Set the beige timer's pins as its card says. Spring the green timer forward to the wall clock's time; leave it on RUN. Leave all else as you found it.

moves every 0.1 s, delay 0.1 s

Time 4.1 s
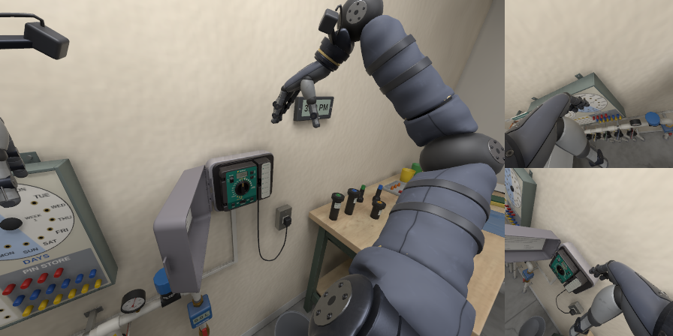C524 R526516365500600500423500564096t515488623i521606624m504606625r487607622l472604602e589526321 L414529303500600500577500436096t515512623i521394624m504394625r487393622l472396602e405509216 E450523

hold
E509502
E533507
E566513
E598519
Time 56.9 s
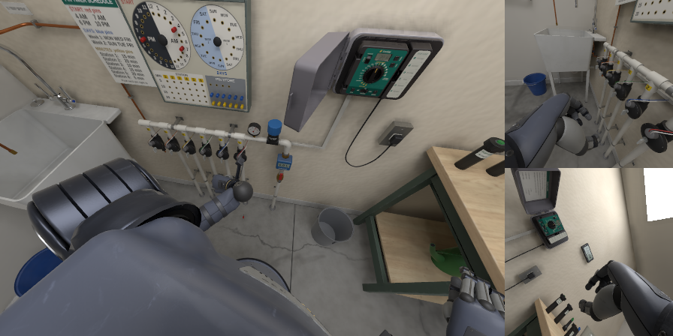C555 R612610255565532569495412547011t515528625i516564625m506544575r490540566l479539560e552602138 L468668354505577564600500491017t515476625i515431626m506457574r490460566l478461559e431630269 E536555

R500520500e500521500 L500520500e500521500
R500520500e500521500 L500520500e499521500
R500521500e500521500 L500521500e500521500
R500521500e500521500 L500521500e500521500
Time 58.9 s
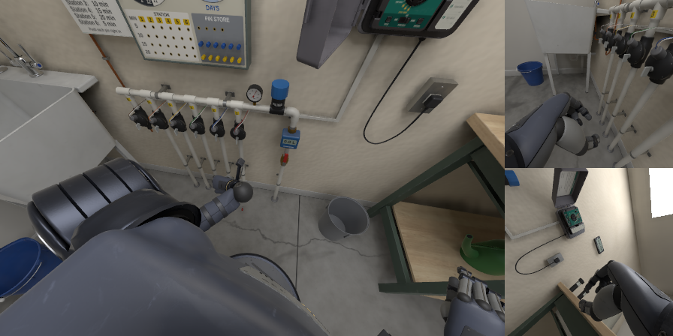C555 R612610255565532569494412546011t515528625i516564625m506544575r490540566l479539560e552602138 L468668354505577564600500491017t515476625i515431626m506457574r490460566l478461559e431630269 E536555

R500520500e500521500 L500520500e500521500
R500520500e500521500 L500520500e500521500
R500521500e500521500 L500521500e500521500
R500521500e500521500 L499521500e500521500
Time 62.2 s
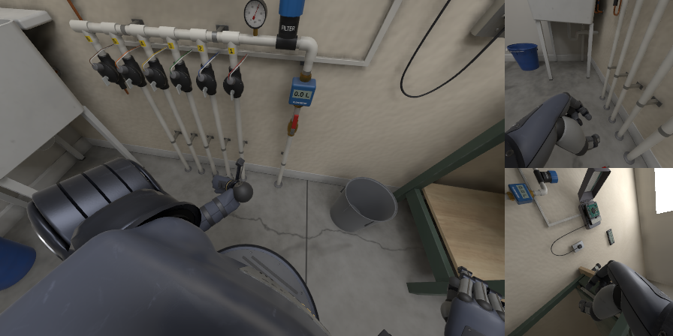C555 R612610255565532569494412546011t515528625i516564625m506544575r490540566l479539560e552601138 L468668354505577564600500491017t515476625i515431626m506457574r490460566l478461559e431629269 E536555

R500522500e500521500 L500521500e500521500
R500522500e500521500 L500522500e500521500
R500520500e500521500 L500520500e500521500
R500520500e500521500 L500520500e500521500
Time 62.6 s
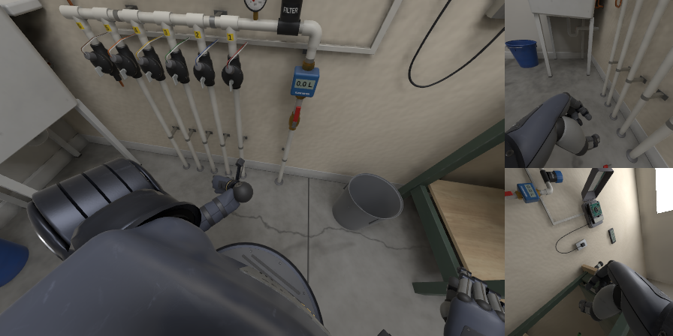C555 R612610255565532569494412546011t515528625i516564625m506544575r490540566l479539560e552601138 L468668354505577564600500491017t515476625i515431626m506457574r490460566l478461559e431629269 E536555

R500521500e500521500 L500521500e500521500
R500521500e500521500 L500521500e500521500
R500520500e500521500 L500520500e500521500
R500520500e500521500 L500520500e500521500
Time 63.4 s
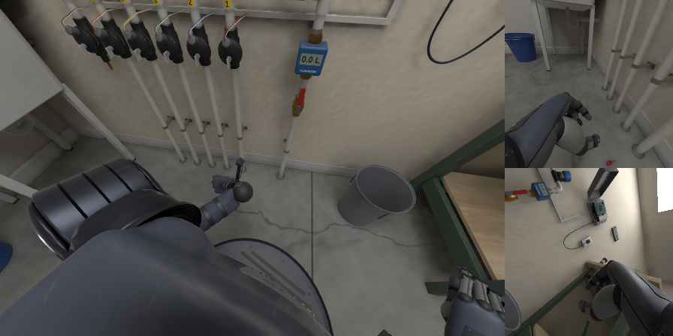C555 R612610255565532569494412546011t515528625i516564625m506544575r490540566l479539560e552600138 L468668354505577564600500491017t515476625i515431626m506457574r490460566l478461559e431627269 E536555

R500521500e500521500 L500522500e500521500
R500521500e500521500 L500521500e500521500
R500519500e499521500 L500519500e499521500
R500516500e498520500 L500516500e499520501
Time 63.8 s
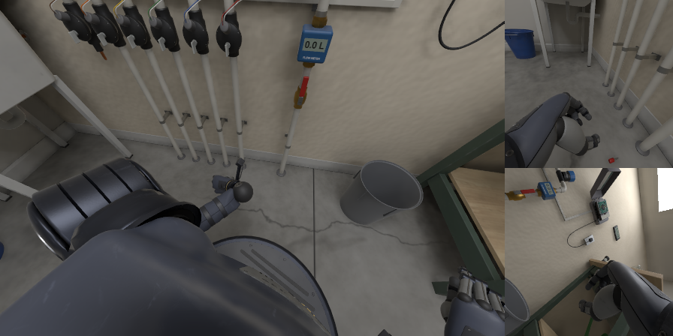C555 R612610255565532569494412546011t515528625i516564625m506544575r490540566l479539560e552600138 L468668354505577564600500491017t515476625i515431626m506457574r490460566l478461559e431627269 E536555

R500512500e498516499 L500511500e499517501
R500507500e499509500 L500507500e500510500
hold
hold
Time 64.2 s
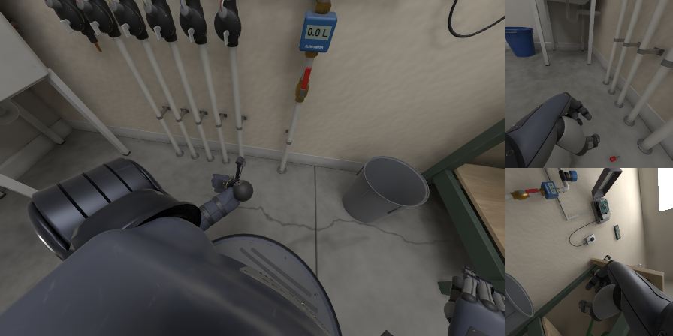C555 R612608255565532569494412546011t515528625i516564625m506544575r490540566l479539560e551601138 L468666354505577564600500491017t515476625i515431626m506457574r490460566l478461559e431629269 E536555

hold
hold
L500505502
L500511504
L501519508
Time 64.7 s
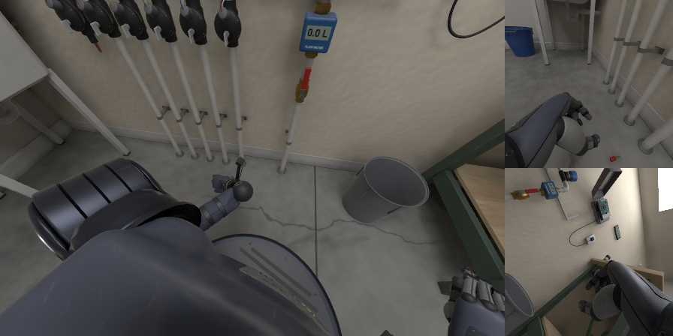C555 R612608255565532569494412546011t515528625i516564625m506544575r490540566l479539560e551601138 L468669355505577564600500491017t515476625i515431626m506457574r490460566l478461559e431629269 E536555

L501528512
L501536516
L502540518
L502538516500501500500e512503516
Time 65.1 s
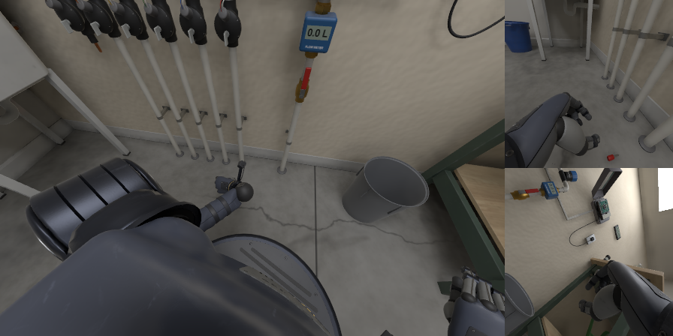C555 R612608255565532569494412546011t515528625i516564625m506544575r490540566l479539560e551601138 L468681360505577564600500492017t515476625i515431626m506457574r490460566l478461559e435630272 E536555

L501532513
L500522509
L501513505
L501506503
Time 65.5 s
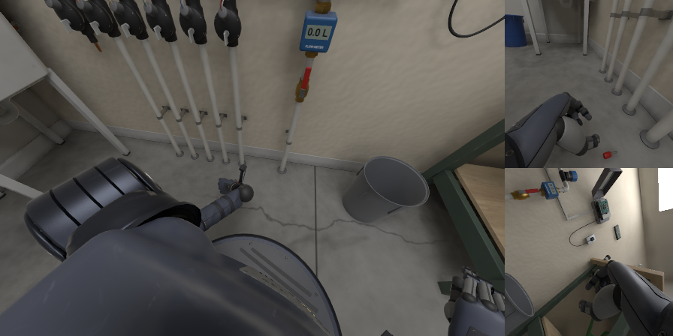C555 R612608255565532569494412547011t515528625i516564625m506544575r490540566l479539560e551601138 L469693365506577564600500491017t515476625i515431626m506457574r490460566l478461559e440631278 E536555

L500502501
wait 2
L502503501
L506508502
L512516504
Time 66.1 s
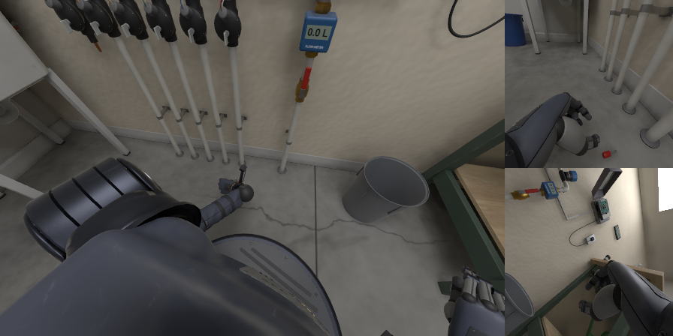C555 R612608255565532569494412546011t515528625i516564625m506544575r490540566l479539560e551601138 L470695366506577564600500491017t515476625i515431626m506457574r490460566l478461559e442631279 E536555

L516522506
L517525506
L516524506
L513518504
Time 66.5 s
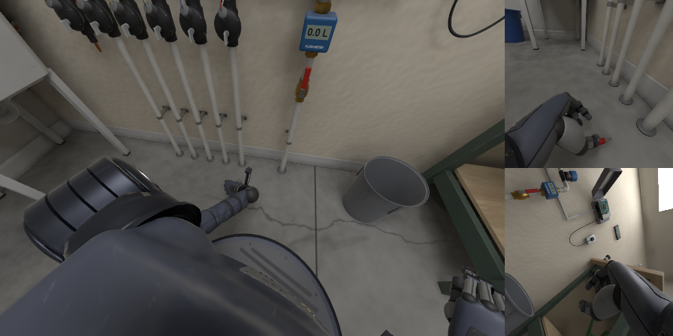C555 R612608255565532569495412547011t515528625i516564625m506544575r490540566l479539560e551601138 L476705369506577564600500491017t515476625i515431626m506457574r490460566l478461559e454631285 E536555

L508511503
L504505501
hold
hold
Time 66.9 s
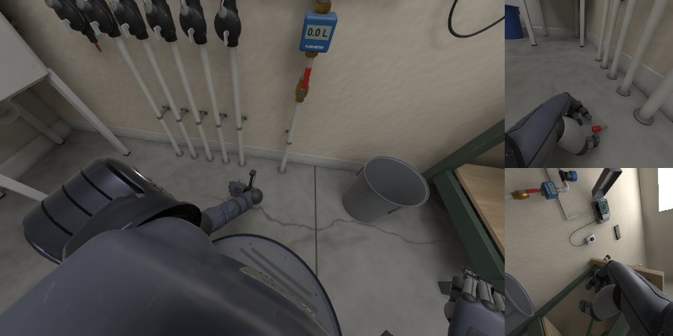C555 R612608255565532569495412546011t515528625i516564625m506544575r490540566l479539560e551601138 L479709370506577564600500491017t515476625i515431626m506457574r490460566l478461559e458631287 E536555

hold
L499502499t500497500i500502500
L498504499500501500500
L500508503t500498500
L500510507
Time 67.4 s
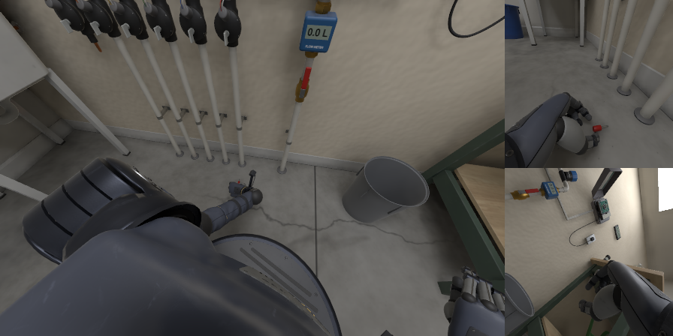C555 R612608255565532569494412546011t515528625i516564625m506544575r490540566l479539560e551601138 L479710369506577564599500490014t515474625i515432626m506457574r490460566l478461559e458631288 E536555

L501509507
L501506505
L501503503
hold
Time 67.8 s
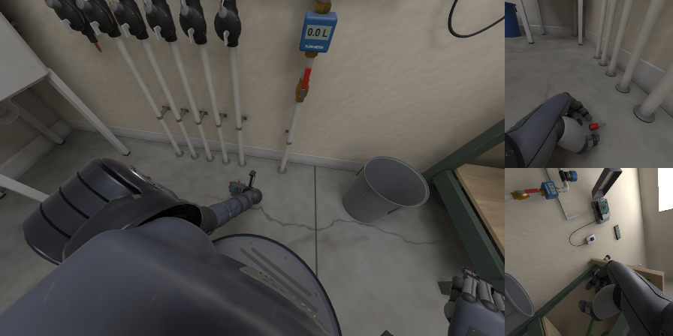C555 R612608255565532569494412546011t515528625i516564625m506544575r490540566l479539560e551601138 L479713372506577564599500490014t515473625i515432626m506457574r490460566l478461559e462630291 E536555

hold
Lt500496500i500506500
Li500507500
Lt500495500i501508499
Lt500495500i501510499
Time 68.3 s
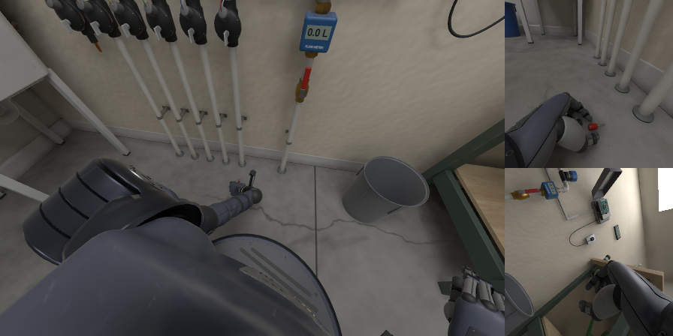C555 R612608255565532569495412546011t515528625i516564625m506544575r490540566l479539560e551601138 L479713373506577564599500490009t515470625i515435627m506457574r490460566l478461559e462630291 E536555

Lt500496500i501508499
Lt499495500i500506500
Lt499498499i500503499
Lt500494497i501507497m500500499r500500499l500500499
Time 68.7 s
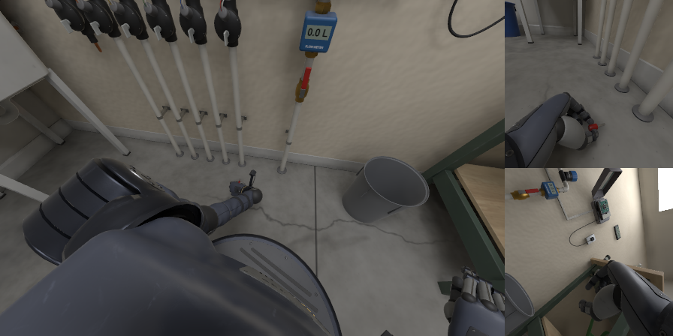C555 R612608255565532569494412546011t515528625i516564625m506544575r490540566l479539560e551601138 L480713373507577564599500490002t516467625i516443626m506457574r490460566l478461559e462630291 E536555

Lt500489496i502511495m500500497r500500497l501500497
Lt501487496
Lt500489497i501508497m500500497r500500497l501499497
L499500499t500490497i501507498m500500497r500500497
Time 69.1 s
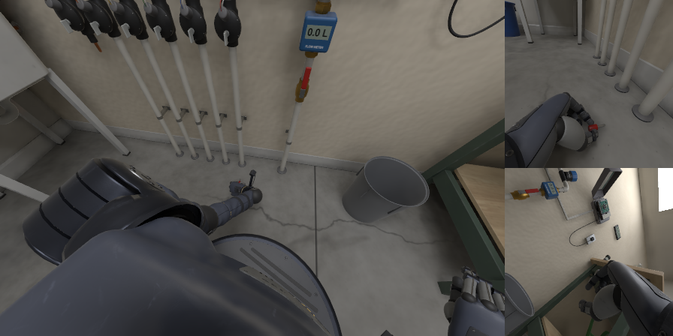C555 R612608255565532569494412546011t515528625i516564625m506544575r490540566l479539560e551601138 L480713373507577564599500490001t516467624i516445625m506457571r491460563l479461557e462630291 E536555

L499499499t500492498i501506498m500500497l500500498
L500496500t500495499i501503499m500500497r500500497l500500498
L500491501i501504499m500500497r499499498
L500484500m500499498l500499499e487501496
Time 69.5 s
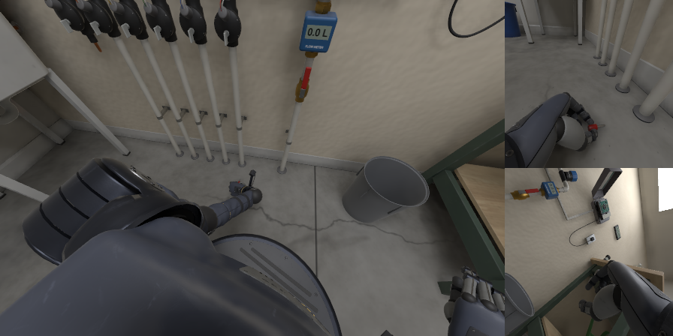C555 R612608255565532569494412546011t515528625i516564625m506544575r490540566l479539560e551601138 L479713372506577564599500490001t515467624i516444625m507457568r491460560l479460554e461630290 E536555

L500477500r499498500
L500468500
L500462500i500505498r500499500
L500474501
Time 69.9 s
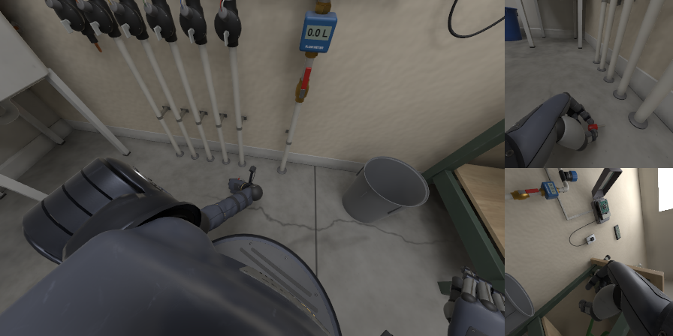C555 R612608255565532569494412546011t515528625i516564625m506544575r490540566l479539560e551601138 L479701372507577564599500490002t515466624i516443626m507456566r490458559l478459553e452631285 E536555

L500491501t501493498i501506498
Lt501492498i501507498m500500499r500499499l500500499
Lt501491497i501508497m500500498r500499498
Lt502490497i502510497m500500498r500499498l500499498
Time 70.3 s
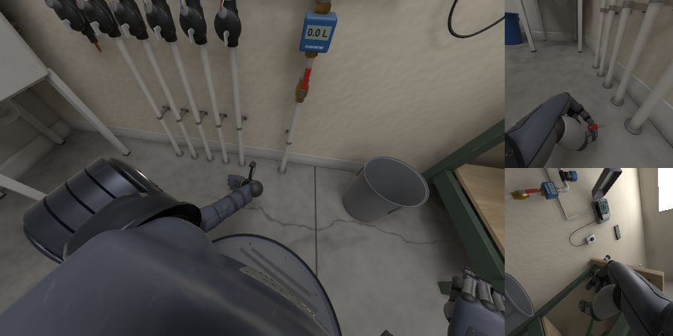C555 R612608255565532569494412546011t515528625i516564625m506544575r490540566l479539560e551601138 L479696372506577564599500490002t515466624i516444625m507455566r490458559l478459553e451631285 E536555

Lt502489496i502511496m500500498r500499498
Lt502489497
L501500500
hold
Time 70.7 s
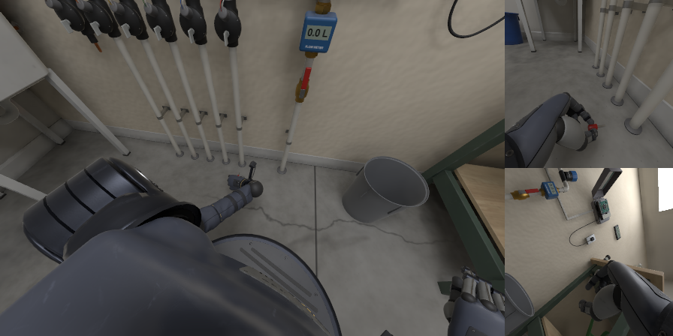C555 R612608255565532569494412546011t515528625i516564625m506544575r490540566l479539560e551601138 L479696372506577564599500490001t516466624i516444625m507455564r490457556l478458551e452631285 E536555

hold
hold
L501498500503501507500
L501495499506502514500
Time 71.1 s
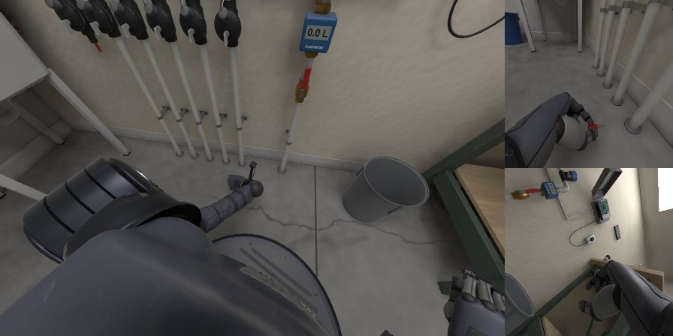C555 R612608255565532569494412546011t515528625i516564625m506544575r490540566l479539560e551601138 L479696372505576564599502490001t516466624i516444625m507455563r490457556l478458551e452631285 E536555

L501490497507503516500
L501486496507503517500
L501481495507503517500t502491497i501508497m500499499e502500503
L501477495508503517500t501494498i500505498e498500503
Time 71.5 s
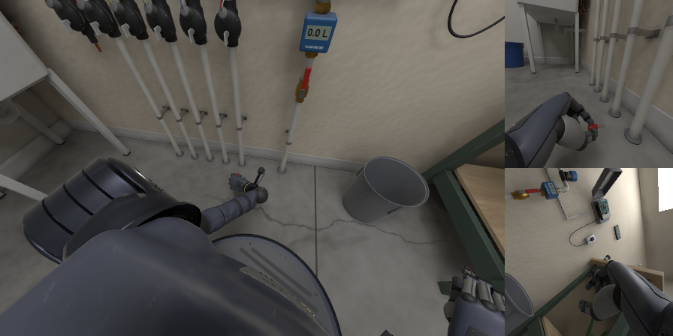C555 R612608255565532569495412547011t515528625i516564625m506544575r490540566l479539560e551601138 L479690371488568573594531487001t516466624i516444625m507455563r490457556l478458551e455631286 E536555

L500473495508503517500t501495499i500504499m500500501r500501501l501501501e495500501
L500470494507503517500t501494498i501506498m500501502e493500499
L499469493507503517500t501492498i501507498e491499499
L499469493508503517500t501491498i501509497m500500499r500499499
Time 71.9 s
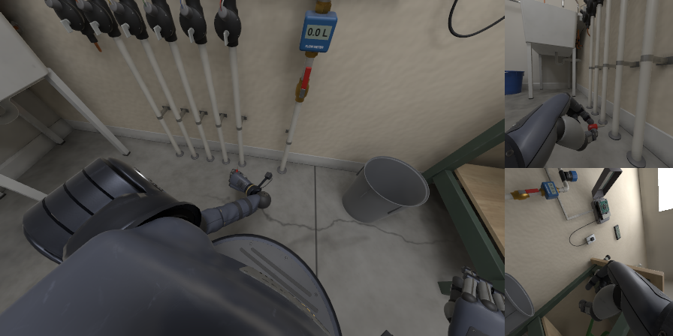C555 R612608255565532569495412546011t515528625i516564625m506544575r490540566l479539560e551601138 L479676368476555580582555487001t516466624i516443625m507456564r490458557l479459552e452631286 E536555

L499468494508503517500t502490497i502510496l500499499
L499469494507503517500t502489497i502511496e491501492
L500469493507503517500e493502485
L500469493508503516500e491501488
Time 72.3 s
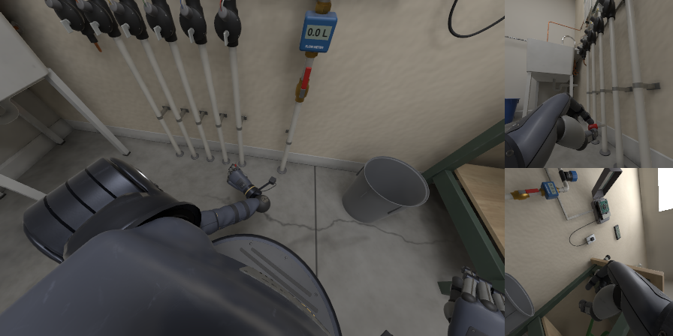C555 R612608255565532569495412546011t515528625i516564625m506544575r490540566l479539560e551601138 L478662366468539587565575490001t516466624i516444625m507455563r490457556l478458551e448631283 E536555

L499469493508503516500e489500489
L498469494507503517500e487499490
L498468494507503517500e486499489
L498469494508503517500e487499486
